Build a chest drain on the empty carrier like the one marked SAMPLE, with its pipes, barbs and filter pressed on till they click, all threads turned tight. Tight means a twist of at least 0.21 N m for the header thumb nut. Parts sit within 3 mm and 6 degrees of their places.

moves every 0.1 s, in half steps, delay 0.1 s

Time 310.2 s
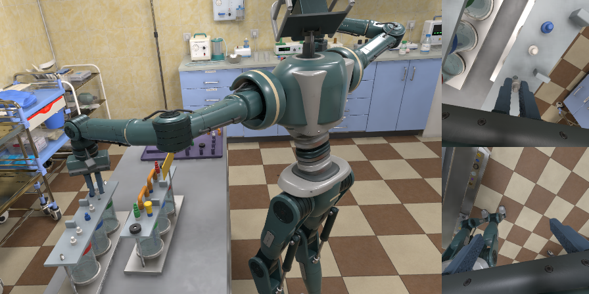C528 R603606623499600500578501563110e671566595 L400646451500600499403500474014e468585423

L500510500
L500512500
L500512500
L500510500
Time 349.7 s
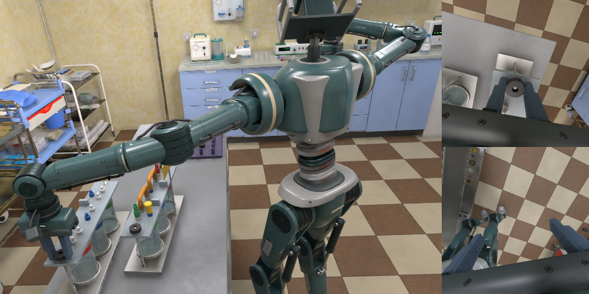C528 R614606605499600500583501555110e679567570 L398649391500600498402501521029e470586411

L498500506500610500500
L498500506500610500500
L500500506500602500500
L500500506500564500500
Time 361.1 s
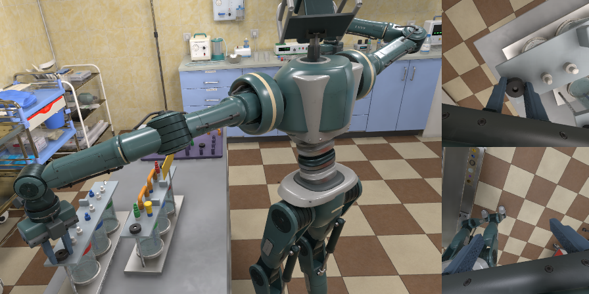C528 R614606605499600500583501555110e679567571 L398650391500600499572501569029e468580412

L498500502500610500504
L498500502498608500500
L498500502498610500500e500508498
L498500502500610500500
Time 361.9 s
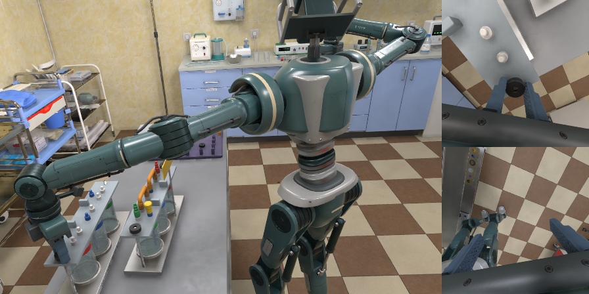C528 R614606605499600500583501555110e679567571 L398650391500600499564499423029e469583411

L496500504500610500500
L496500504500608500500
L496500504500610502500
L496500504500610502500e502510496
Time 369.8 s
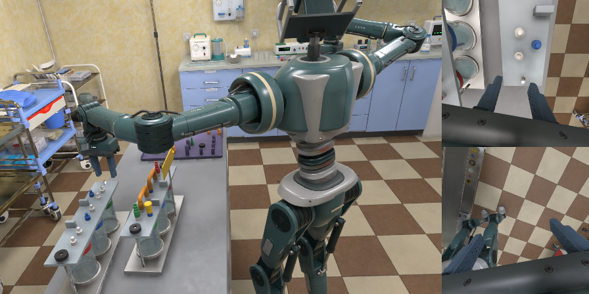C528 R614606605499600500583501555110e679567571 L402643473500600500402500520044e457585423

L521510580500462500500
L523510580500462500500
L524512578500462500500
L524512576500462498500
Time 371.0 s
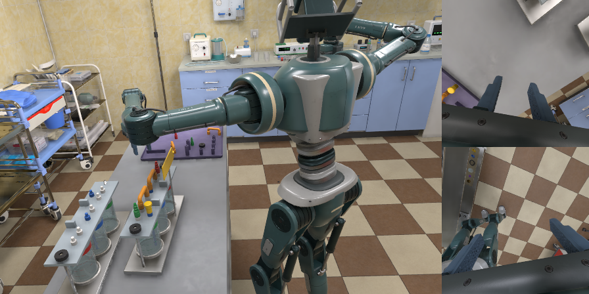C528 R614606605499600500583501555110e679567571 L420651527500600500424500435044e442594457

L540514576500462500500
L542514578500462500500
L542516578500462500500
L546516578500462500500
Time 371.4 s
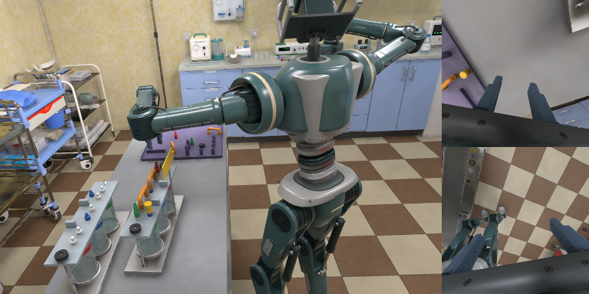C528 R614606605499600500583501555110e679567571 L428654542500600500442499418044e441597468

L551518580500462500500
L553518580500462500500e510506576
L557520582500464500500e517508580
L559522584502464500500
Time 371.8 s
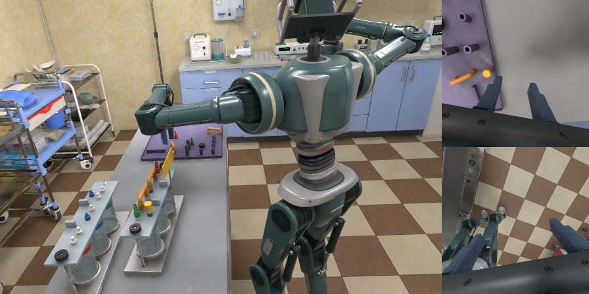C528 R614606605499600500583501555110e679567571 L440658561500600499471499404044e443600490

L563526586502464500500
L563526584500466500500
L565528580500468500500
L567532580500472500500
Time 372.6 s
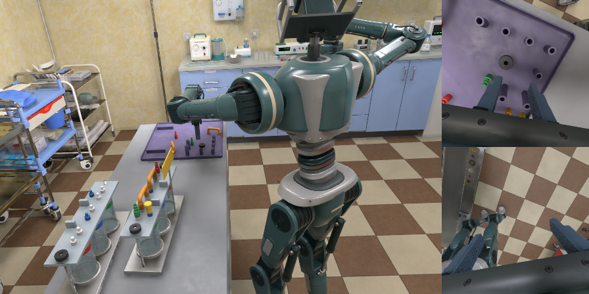C528 R614606605499600500583501555110e679567571 L466672594500600498514498401044e461608521

L512530514
hold
hold
hold
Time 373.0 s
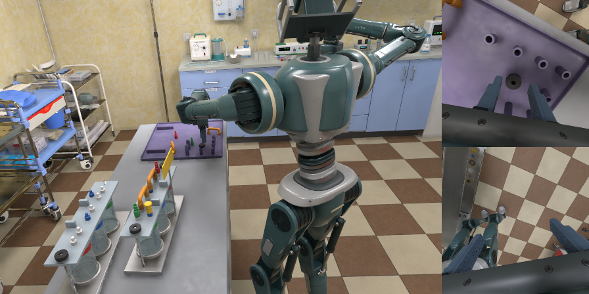C528 R614606605499600500583501555110e679567571 L470679599500600499519499402044e467611526

L492516500
L486532500
L488538500
L492534502
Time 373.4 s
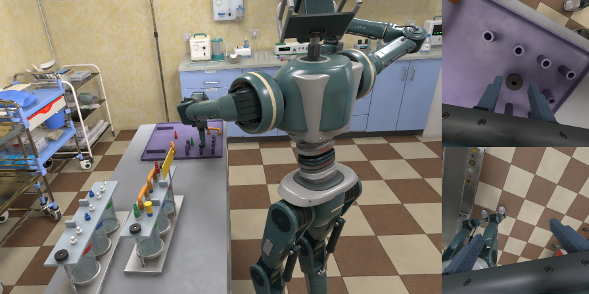C528 R614606605499600500583501555110e679567571 L469682599500600499518499402044e468612526

L498522500
hold
hold
hold
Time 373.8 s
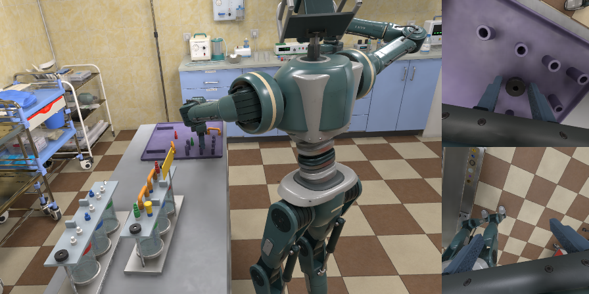C528 R614606605499600500583501555110e679567571 L468687599500600499518499402044e470614526

L500500502500500500482
hold
hold
hold
hold
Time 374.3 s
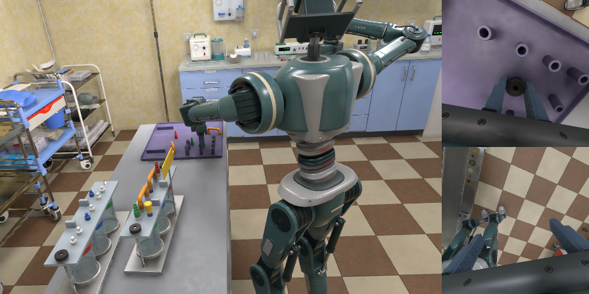C528 R614606605499600500583501555110e679567571 L468687599500600499518499402029e470614527

hold
L500494500
L500486500
L494466488500498500500
L484440470500492500500
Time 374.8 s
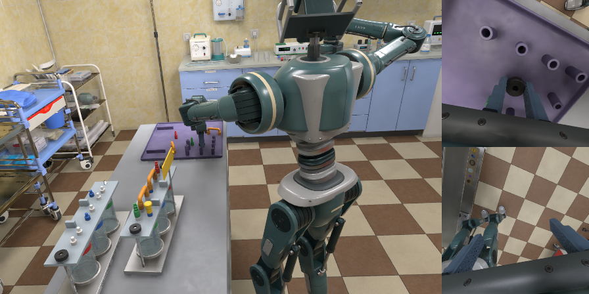C528 R614606605499600500583501555110e679567571 L468685599500600499518499402029e469614527

L472430448500486500500
L462434430500480500500
L455444418500474498500
L451450412500470498500
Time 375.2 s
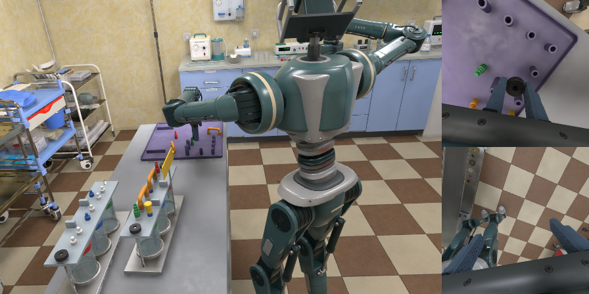C528 R614606605499600500583501555110e679567571 L461670587500600500530500405029e457608515

L449456408498466500500
L451460410498462500500
L453466414498462498500
L453468416500462498500
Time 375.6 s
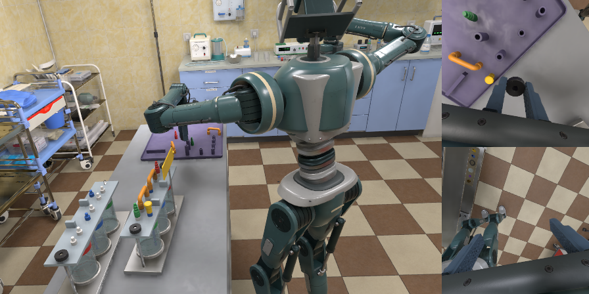C528 R614606605499600500583501555110e679567571 L450660567500600500554500416029e446604495

L455472420500462500500
L458474424498462500500
L460476426498462498500
L460476426500460498500
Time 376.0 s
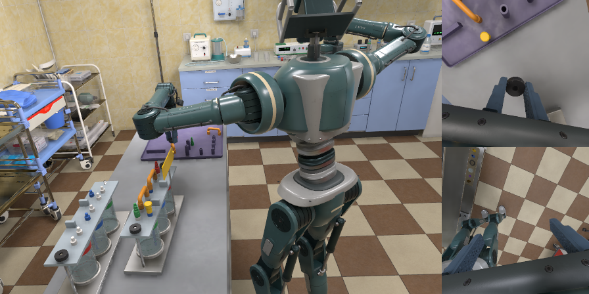C528 R614606605499600500583501555110e679567571 L440653548500600500579500438029e441600473

L460478426500462500500
L460478428498462500500
L460478428498462500500
L460478428500462500500
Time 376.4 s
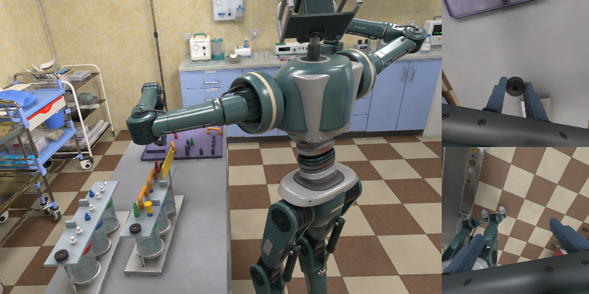C528 R614606605499600500583501555110e679567571 L432649534500600499592500461029e441597462

L460478428500462500500
L460478428500462498500
L458478424500462500500
L458480422500462500500
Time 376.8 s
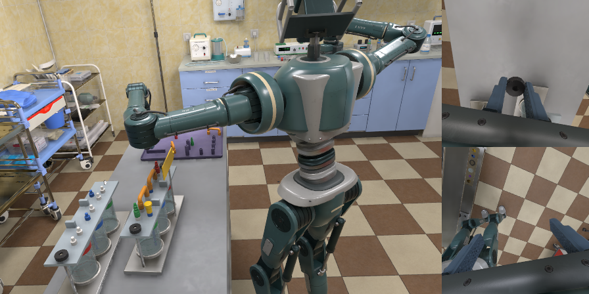C528 R614606605499600500583501555110e679567571 L423644517501600500599499489029e444593448

L455480420498462500500
L453480418498462500500
L451480412500462500500
L449482408500462500500
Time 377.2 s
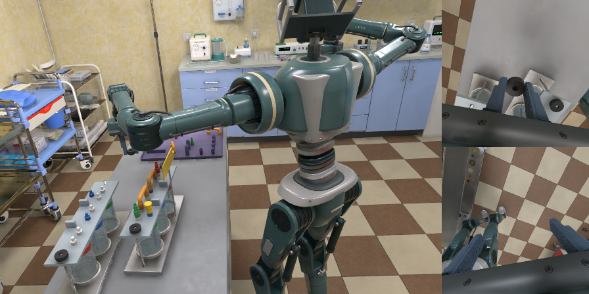C528 R614606605499600500583501555110e679567571 L413639499500600499598500518029e449589436

L447486406500464500500
L445492404500468500500
L453502416500476500500
L468518438498484500500
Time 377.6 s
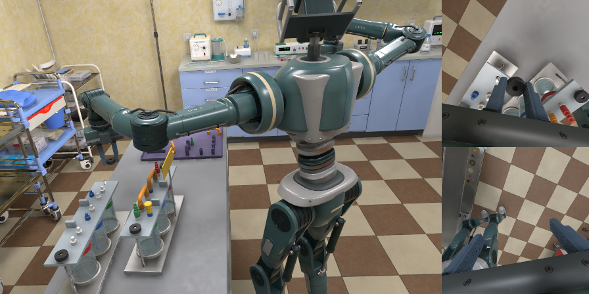C528 R614606605499600500583501555110e679567571 L402637479500600500590500543029e454585427

L482520464498492500500e504502492
L492510488e502508496
hold
L500500502
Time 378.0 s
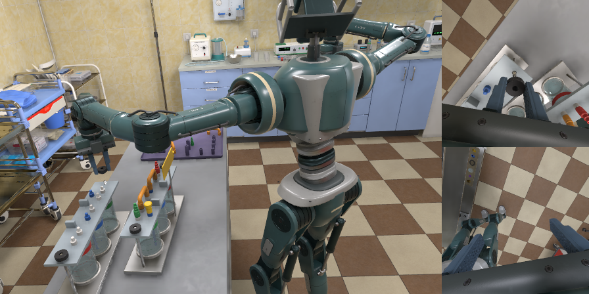C528 R614606605499600500583501555110e679567571 L398640472501600500588500548029e456585425

hold
L500514500
L498538498500498500500
L498546496
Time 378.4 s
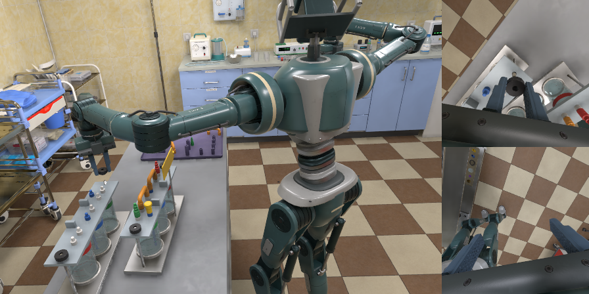C528 R614606605499600500583501555110e679567571 L398642472501600499588500548029e456585425

L498532498
L500518500
L500514500
L500510500
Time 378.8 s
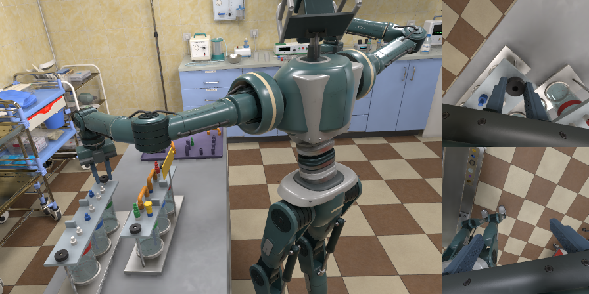C528 R614606605499600500583501555110e679567571 L398649472501600499588500548029e455585425

L500504500
hold
hold
L500502498500546500493
L500502498500592500500
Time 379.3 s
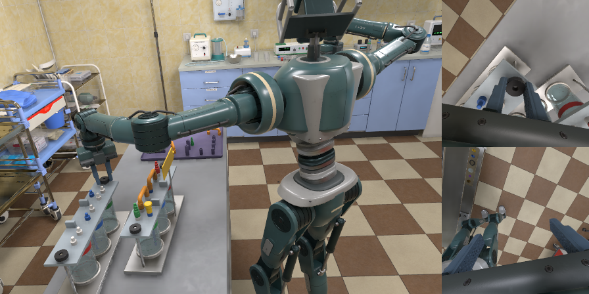C528 R614606605499600500583501555110e679567571 L398649472501600499590500544029e455585426

L500502498500606500500
L500502500500608500500
L500502500500608500500
L500502498502608500500
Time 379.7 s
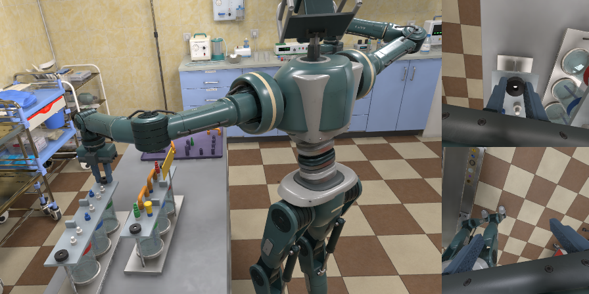C528 R614606605499600500583501555110e679567571 L398649472501600499594499466028e455585426

L500502498502608500500
L500502498502608500500
L500502498502608500500
L500502500502608500500
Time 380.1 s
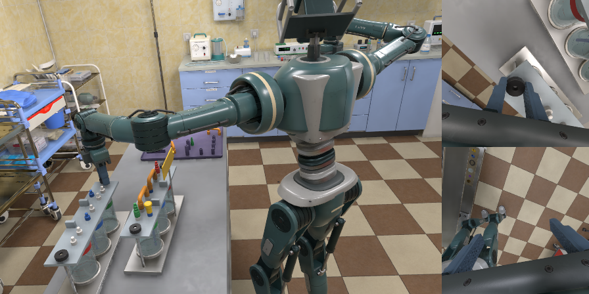C528 R614606605499600500583501555110e679567571 L398649472501600499549498413028e455585426

L500502500502606500500
L500502498502608500500
L500502498502608500500e500506496
L500502498502608498500
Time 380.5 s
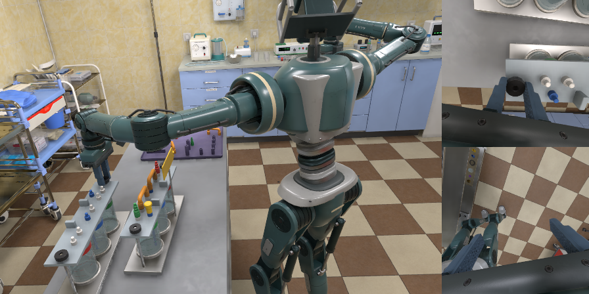C528 R614606605499600500583501555110e679567571 L398649472500600498470498405028e455585426

L500502498502608498500
L500502498502608498500
L500502498502608498500
L500502498502608498500
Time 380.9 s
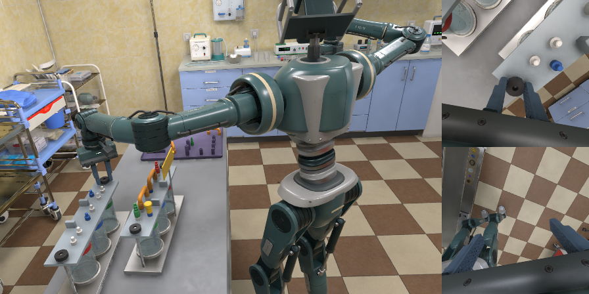C528 R614606605499600500583501555110e679567571 L398649472500600498410499457028e455586426

L500502498502608498500
L500502498502608498500
L500502498500608498500
L500502498500606498500
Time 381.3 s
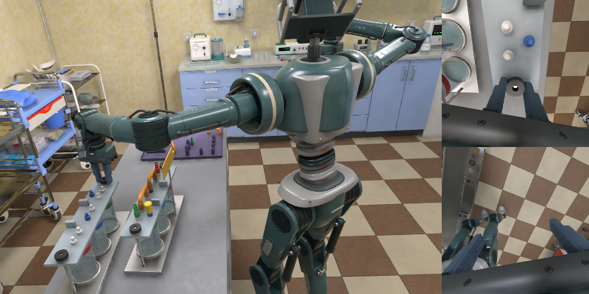C528 R614606605499600500583501555110e679567571 L398650472500600499407501536028e455585426

L500502498500606500500
L500502498500608500500
L500502498500608498500
L500502498500608500500e498506498
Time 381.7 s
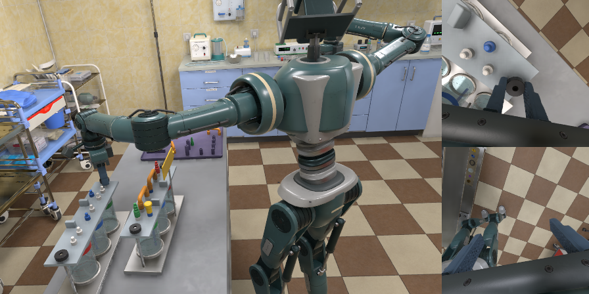C528 R614606605499600500583501555110e679567571 L398650472500600499462501593028e455585426

L500502498500608500500
L500502498500600498500
L500502498500562500500
L500502498500522500500
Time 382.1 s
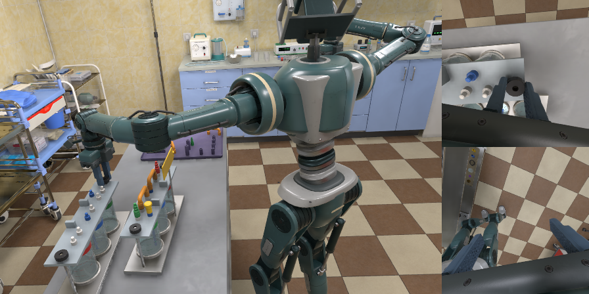C528 R614606605499600500583501555110e679567571 L398650472500600499545501589028e455585426

hold
hold
L500502498500454498510
L500502498500408498509
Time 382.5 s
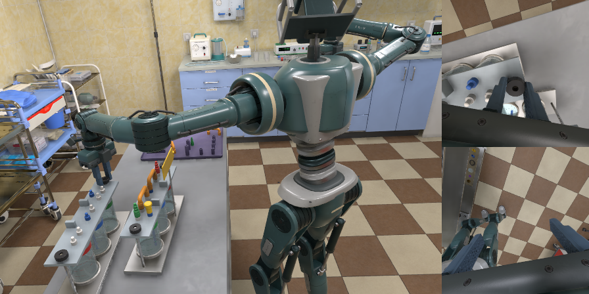C528 R614606605499600500583501555110e679567571 L398650472500600499545501589028e455585426

L500502500500390500500
L500500502500390500500
L500498500500392500500
L500498500498390500500
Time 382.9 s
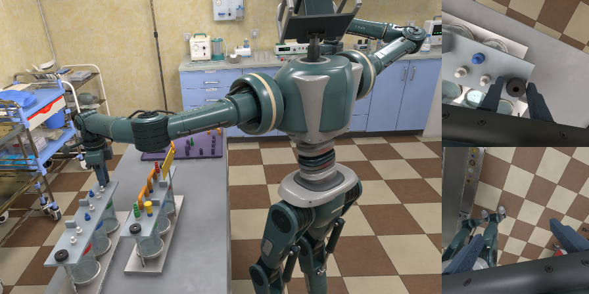C528 R614606605499600500583501555110e679567571 L398650472501600499466501594038e455585426

L500500500498390500500
L500502502500392500500
Re500500502 L500500500500392500500e500506498
L500498500500390500500
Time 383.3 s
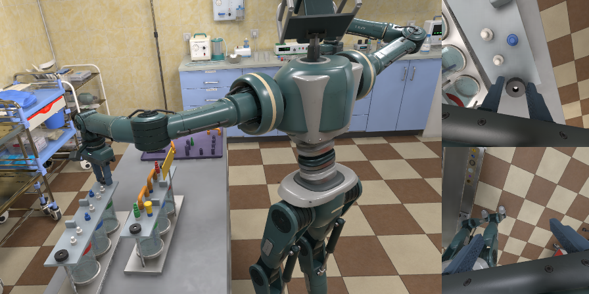C528 R614606605499600500583501555110e679567571 L398650472501600499412501548037e455585426

L500500502500390500500
L500502500498390500500
L500500500498390500500
L500500500498392500500
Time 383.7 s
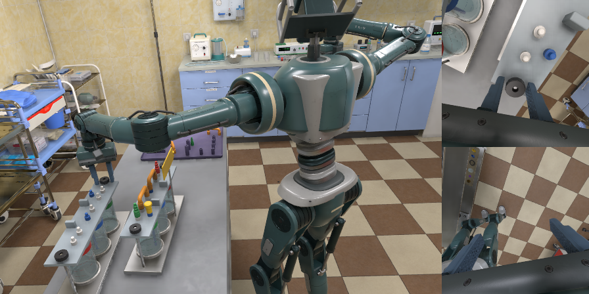C528 R614606605499600500583501555110e679568571 L398650472501600499406501467037e455585426

L500500500500392500500
L500500500500390500500
L500500500498390500500
L500500500498390500500
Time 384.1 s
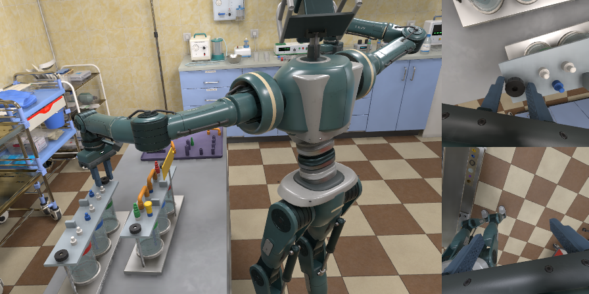C528 R614606605499600500583501555110e679568571 L398650472501600499470500405037e455585426

L500500500498392500500
L500500500500392500500
L500500500500392500500e500506496
L500500498498390500500
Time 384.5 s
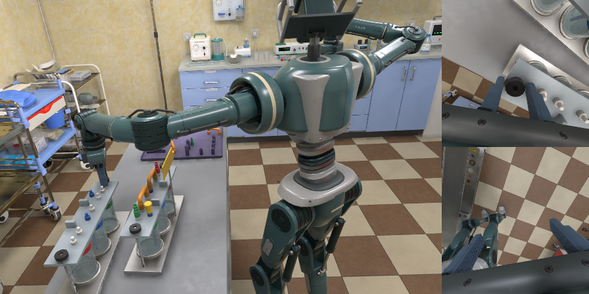C528 R614606605499600500583501555110e679568571 L398650472501600499540499408037e455585426

L500500500498390500500
L500500500500392500500
L500500502500390500500
L500500500500390500500
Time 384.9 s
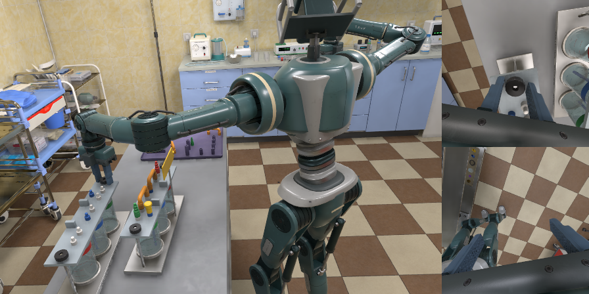C528 R614606605499600500583501555110e679568571 L398650472501600499594499467037e455585426

L500500500498392500500
L500500500498398500500
L500500500500436500500
hold
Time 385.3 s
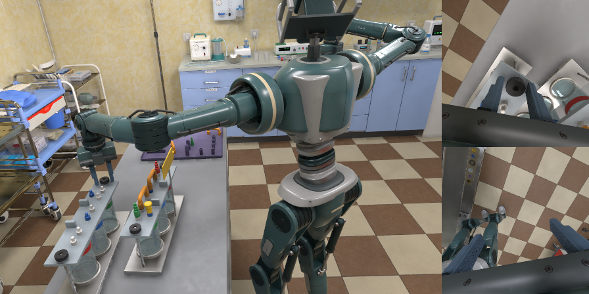C528 R614606605499600500583501555110e679568571 L398650472500600499589500546037e455585426

hold
L500500500500500500500
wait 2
L500500500500546500485
L500500500500592500500
